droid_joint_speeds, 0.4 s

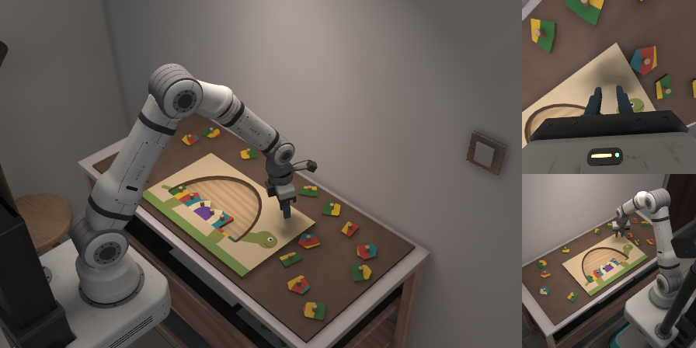R joints 13 31 111 -2 34 18, 562 -124 877, 7 -4 -100, -49 -87 0, 26. Torso joints 474. Base. Camera -346 -1012 2068, 52 57 -64, 72 -70 -3

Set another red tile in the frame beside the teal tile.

[0.28, 0.53, -1.04, 0.06, 0.65, 0.97, 0.76, 0.000, 0.000, 0.000, 0.000]
